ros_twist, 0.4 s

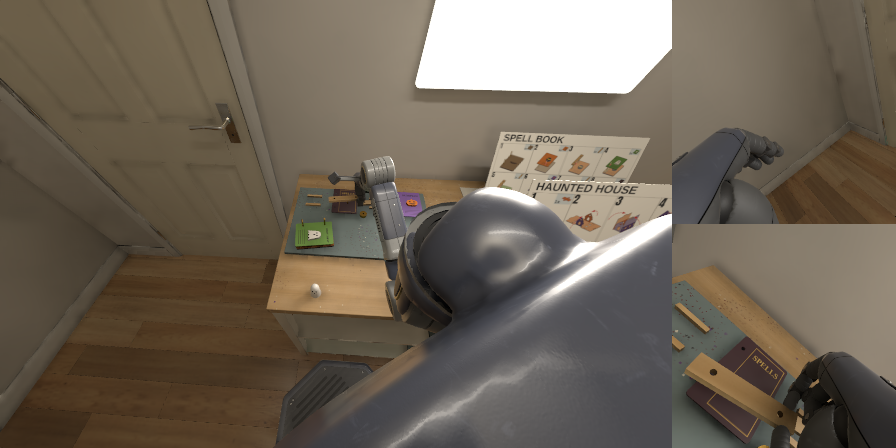R 444 -463 77, 1 0 -100, 78 -62 1, 8, tips 18 31 106, 18 62 108, 6 45 62, -10 42 56, -22 42 51. L 310 392 299, 35 -11 -93, -84 -48 -25, 96, tips 15 12 123, 21 -106 124, 4 -106 125, -13 -107 122, -28 -104 102. Base. Head -41 52. Camera 89 -50 627, 46 -41 -79, -66 -75 0

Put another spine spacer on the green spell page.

right_twist: {linear: {x: 0.029, y: 0.232, z: -0.007}, angular: {x: 0.01, y: -0.02, z: 0.00}}
right_gripper: {position: 0.000}
right_thumb: {thumb_x: 0.000, thumb_y: 0.000, thumb_z: 0.000}
right_index: {index_x: 0.000, index_y: 0.000, index_z: 0.000}
right_middle: {middle_x: 0.000, middle_y: 0.000, middle_z: 0.000}
right_ring: {ring_x: 0.000, ring_y: 0.000, ring_z: 0.000}
right_little: {little_x: 0.000, little_y: 0.000, little_z: 0.000}
left_twist: {linear: {x: 0.000, y: 0.001, z: 0.000}, angular: {x: 0.00, y: 0.00, z: 0.00}}
left_gripper: {position: 0.096}
left_thumb: {thumb_x: 0.000, thumb_y: 0.000, thumb_z: 0.000}
left_index: {index_x: 0.000, index_y: 0.000, index_z: 0.000}
left_middle: {middle_x: 0.000, middle_y: 0.000, middle_z: 0.000}
left_ring: {ring_x: 0.000, ring_y: 0.000, ring_z: 0.000}
left_little: {little_x: 0.000, little_y: 0.000, little_z: 0.000}
cmd_vel: {linear: {x: 0.000, y: 0.000}, angular: {z: 0.000}}
head: {pan: 0.00, tilt: 0.00}
